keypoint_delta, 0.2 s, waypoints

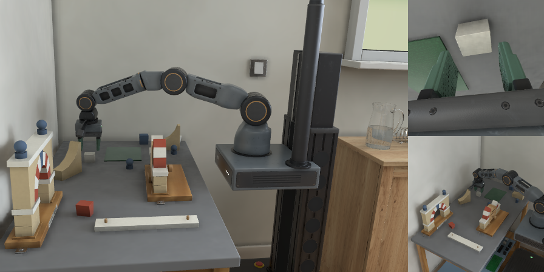R -431 448 1474, -2 99 13, -98 0 -18, 54. Base. Camera 510, 1 25 97, 100 -5 0

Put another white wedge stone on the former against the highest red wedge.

R500504500500501500500500499 B500500500
